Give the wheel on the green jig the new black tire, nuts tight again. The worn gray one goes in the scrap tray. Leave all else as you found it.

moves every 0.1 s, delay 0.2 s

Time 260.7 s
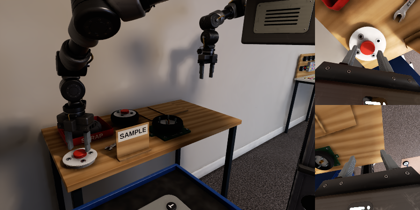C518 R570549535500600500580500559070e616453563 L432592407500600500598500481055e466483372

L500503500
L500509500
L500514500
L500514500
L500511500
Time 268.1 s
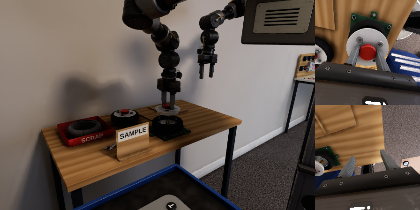C518 R570549535500600500580500559070e616453563 L513574473500600500561500421044e485476428

hold
hold
hold
L500502499
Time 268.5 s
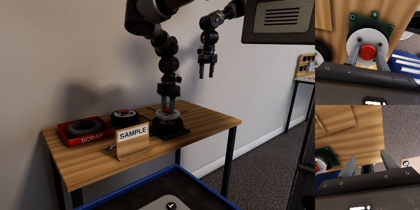C518 R570549535500600500580500559070e616453563 L513579473500600500561500421044e486480427

L500505499
L500507499
L501506500
hold
L500501500
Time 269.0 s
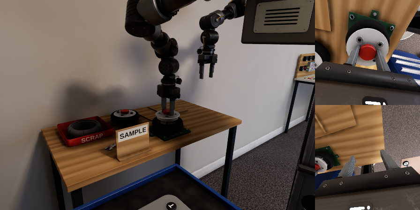C518 R570549535500600500580500559070e616453563 L513581473500600500561500421044e487481427

hold
hold
L500504500
L500508500
L500509500
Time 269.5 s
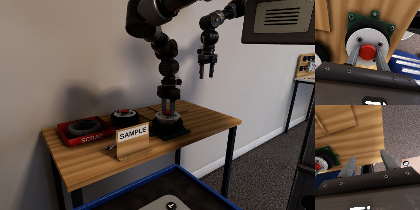C518 R570549535500600500580500559070e616453563 L513582473500600500561500421044e487482427

L500507500
hold
hold
hold
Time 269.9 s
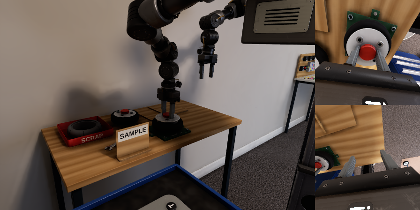C518 R570549535500600500580500559070e616453563 L513585473500600500561500421044e488484427

hold
L501500500
hold
L500501500
hold
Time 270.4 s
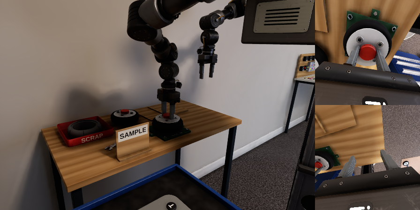C518 R570549535500600500580500559070e616453563 L513586473500600500561500421044e488485427

L500501500
hold
hold
hold
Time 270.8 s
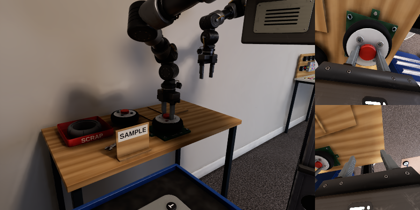C518 R570549535500600500580500559070e616453563 L513586473500600500561500421044e488485427

L500501501
L500502500
L500504500
L500504500
hold
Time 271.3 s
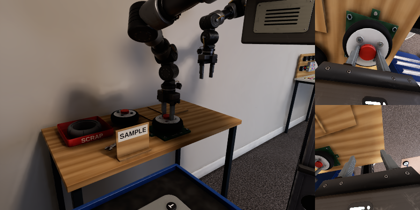C518 R570549535500600500580500559070e616453563 L513587473500600500561500421044e489486427

L500501500
hold
hold
L500501500500500500510
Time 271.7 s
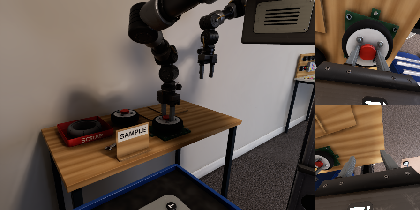C518 R570549535500600500580500559070e616453563 L513588473500600500561500421044e489486427

hold
hold
hold
hold
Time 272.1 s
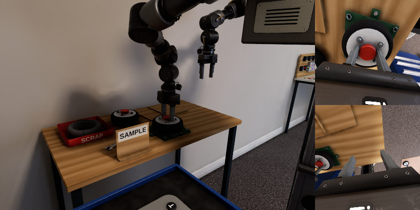C518 R570549535500600500580500559070e616453563 L513588473500600500561500420053e489486427

hold
L501493500
L501485500
L500480500
L499482499
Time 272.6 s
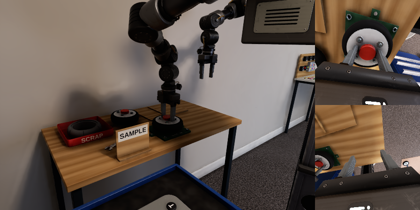C518 R570549535500600500580500559070e616453563 L514587473500600500561500421054e489486427

L500489499
L500495500
hold
hold
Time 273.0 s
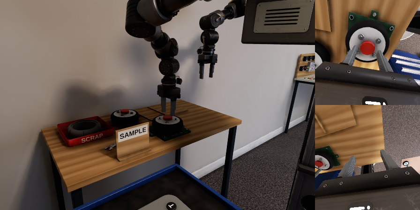C518 R570549535500600500580500559070e616453563 L513581473500600500561500421054e487482427

hold
L501500505500495500500
L502499512500489500469
L503500520500481500500
L504501527500476500500
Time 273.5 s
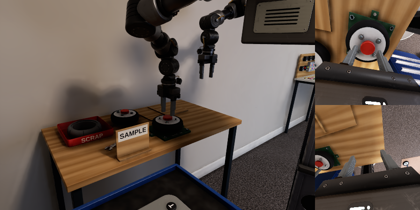C518 R570549535500600500580500559070e616453563 L513581473500600500562500422054e487482427

L505502533500470500500
L506502536500467500500
L505503537500466500500
L505507535500467500500
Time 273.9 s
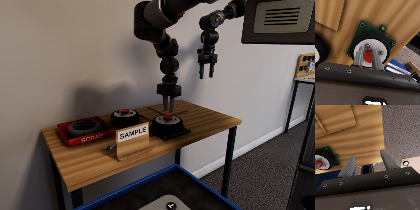C518 R570549535500600500580500559070e616453563 L514581481500600500580500439023e494485433

L503520525500477501500
L502531513501488501500
L500532504
L499524501
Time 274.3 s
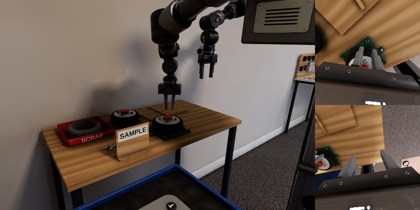C518 R570549535500600500580500559070e616453563 L517585496501600499598499483023e509489443

L499513500
hold
hold
hold
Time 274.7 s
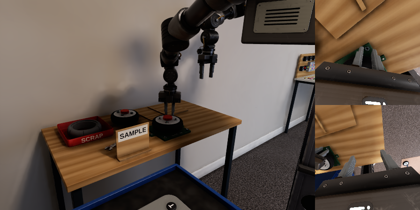C518 R570549535500600500580500559070e616453563 L517594497500600500599500486023e517495444

hold
L500506500
L499512499
L500514499
L500511500
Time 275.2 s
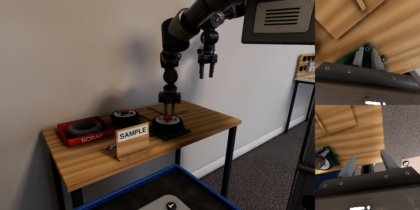C518 R570549535500600500580500559070e616453563 L516595497500600500599500485023e517495444

L500507500
hold
hold
L500500500500500500477
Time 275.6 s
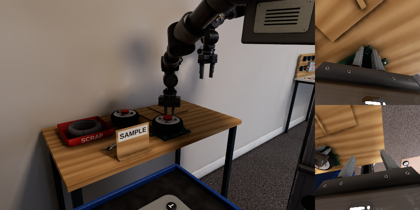C518 R570549535500600500580500559070e616453563 L517600497500600500599500485023e522498445

L500500500
hold
hold
hold
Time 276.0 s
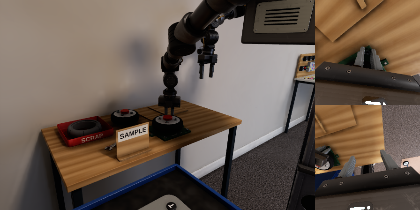C518 R570549535500600500580500559070e616453563 L516600497500600500599500485013e523498446

hold
L500488499
L500473499e468483495
L499456499500499500500e459472493
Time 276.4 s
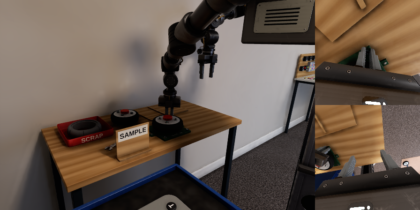C518 R570549535500600500580500559070e616453563 L517600497500600500599500485012e523498446

L499451496500496499500e461471492
L498463490500490499500e467481488
L498481483499484499500
L498495478499480500500
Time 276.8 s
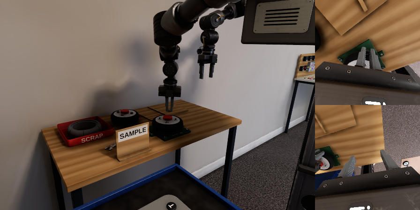C518 R570549535500600500580500559070e617453563 L516586496499600501599501487012e509490443

L497499478500479500500
L497499479500479500500e481504482
L497499481500481499500e484499487
L498500485500485500500e488496491
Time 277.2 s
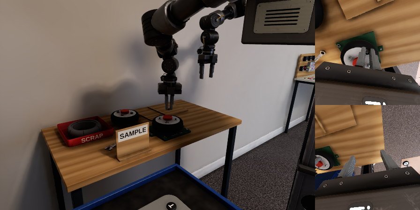C518 R570549535500600500580500559070e617453563 L515581488499600500599501515012e500489436

L498500489500489500500e491496493
hold
hold
hold
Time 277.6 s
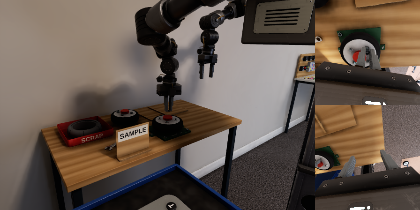C518 R570549535500600500580500559070e617453563 L514581483500600500594500533012e494489432

L500507499
L500513498
L500515498
L500511499
hold
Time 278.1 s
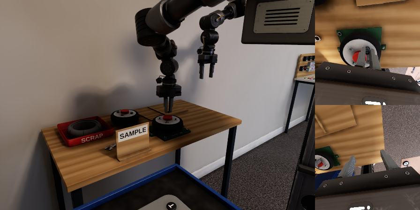C518 R570549535500600500580500559070e616453563 L514584482500600500594500534012e495490431

hold
hold
L500501500500520500507
L500501500500541500500
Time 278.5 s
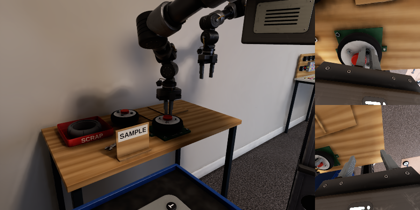C518 R570549535500600500580500559070e616453563 L514586482500600500594500533012e495491431

L501501500500554500500
L501501499500555500500e500484509
L501501499500556501500
L500501499500548501510
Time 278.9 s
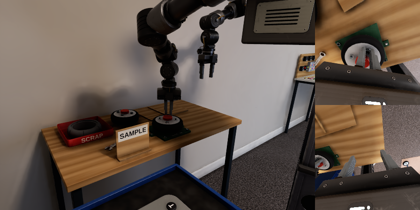C518 R570549535500600500580500559070e616453563 L515586482500600501600500492012e495489432

L499501500500512500506
L499500500500471500500
L499500500500445500500e501515494
L499501500500439500500
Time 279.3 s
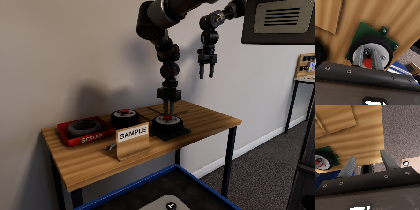C518 R570549535500600500580500559070e616453563 L515587482500600500580500440022e495484435

L499501500500438500500
L499501500500445500491
L500500500500484500500e500502499
L500500500500527500500
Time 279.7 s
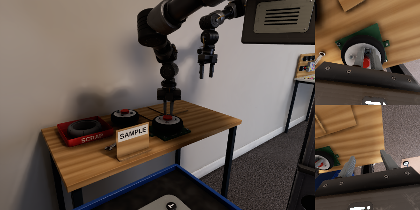C518 R570549535500600500580500559070e616453563 L514587482500600500599500513019e496491432

L501500500500555500500
L501500500500561500500
L501500500500562500500e500482509
L501500499500555500510
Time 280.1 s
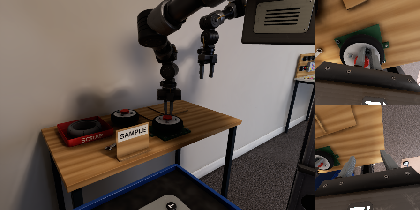C518 R570549535500600500580500559070e616453563 L514587482500600500600500500014e496489432

L500500500500516500505
L499501500500473500500
L499501500500445500500
L498501499500439500500e500515492
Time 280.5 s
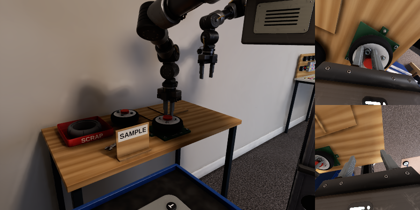C518 R570549535500600500580500559070e616453563 L515587482500600500580500440024e496484435

L498500500500439500500
L499501500500445500491
L501501500500483500500
L501501500500527500500
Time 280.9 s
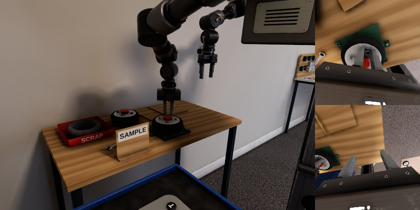C518 R570549535500600500580500559070e617453563 L514587482500600500599500512019e496490432

L501501500500555500500e499484508
L501501500500562500495
L501500499500563500500
L501500499500554500510
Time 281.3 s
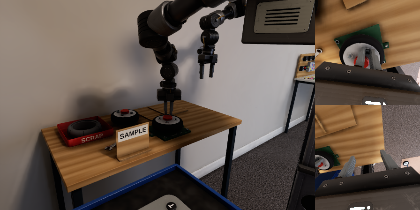C518 R570549535500600500580500559070e616453563 L515587482500600500600500500014e496490432

L500500500500516500506
L499500500500473500500e500506497
L499500500500446500500
L498500500500439500500
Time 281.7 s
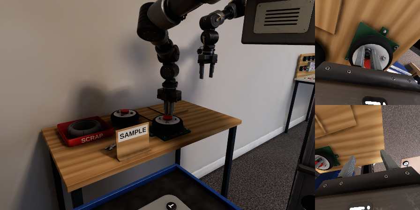C518 R570549535500600500580500559070e616453563 L515588482500600500581500441019e496485435

L498500499500437500500
L499500499500445500491e500513493
L500500500500484500500
L500500501500527500500
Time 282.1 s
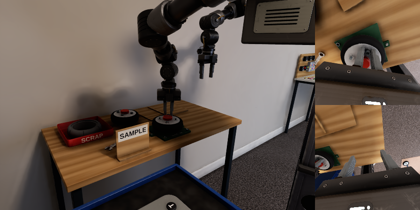C518 R570549535500600500580500559070e616453563 L514588482500600500599500512019e496491432

L501500501500555500500
L501500500500561500500e500483509
L501500499500562500500
L501500499500558500500
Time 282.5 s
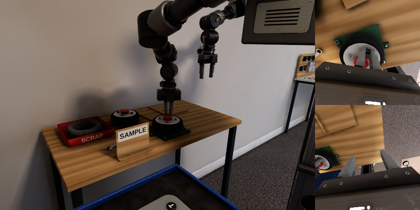C518 R570549535500600500580500559070e616453563 L514588482500600500600500510013e496490432

L500500499500539501500
L500500500500518500500
hold
L500500500500500500500
